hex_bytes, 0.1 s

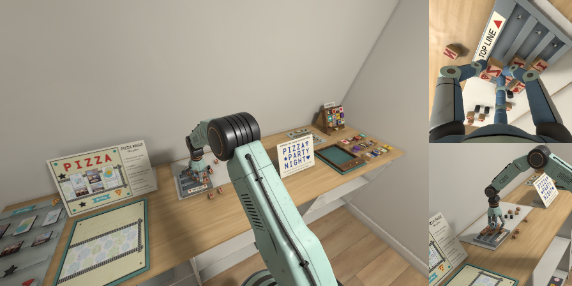R -92 660 528, -1 100 0, -36 0 93, 20, tips 0 -34 145, 8 5 145, -8 5 147. Base. Camera 736, 0 62 79, 100 0 0

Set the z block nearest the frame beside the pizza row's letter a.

7FF8018077F07DB80DF73800800800800800800800800800800800800
